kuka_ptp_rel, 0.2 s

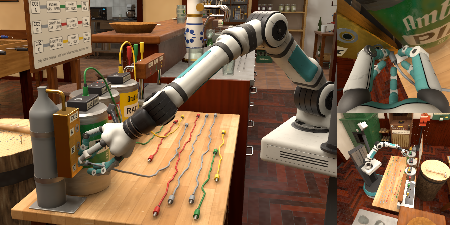R joints -69 42 80 113 -37 98, 467 668 134, 72 31 -63, -60 -19 -78, 41, tips 0 -28 147, 27 -9 147, 17 23 147, -17 23 147, -27 -9 147. Torso joints 513. Base. Camera -281 1355 547, 56 -79 -27, -82 -58 0

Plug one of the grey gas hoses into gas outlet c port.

PTP_REL {A1 -1.03, A2 -2.57, A3 2.50, A4 0.18, A5 -0.83, A6 0.47}
GRIP(52.2)
SET_thumb({thumb_x 0.0, thumb_y -2.4, thumb_z -0.4})
SET_index({index_x 1.0, index_y -0.5, index_z 0.0})
SET_middle({middle_x 0.5, middle_y 1.0, middle_z 0.0})
SET_little({little_x -1.0, little_y -0.5, little_z 0.0})
